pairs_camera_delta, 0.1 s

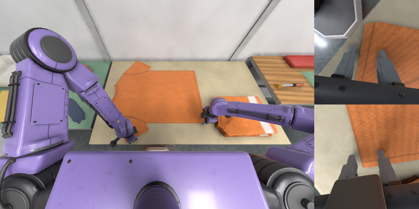R 313 107 710, 0 46 89, 0 -89 46, 40. L -153 203 659, 0 47 89, -53 -75 39, 40. Base. Head 0 62. Camera 1501, 0 -47 -88

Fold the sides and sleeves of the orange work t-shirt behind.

R: position x=+1 y=+3 z=+6 rotation rx=+0.8 ry=-0.1 rz=-0.1 | L: position x=+0 y=+3 z=+6 rotation rx=+0.5 ry=-0.4 rz=+0.3 | base forward=+0 left=+0 turn_left=+0.0 | head pan=-0.1 tilt=+0.0
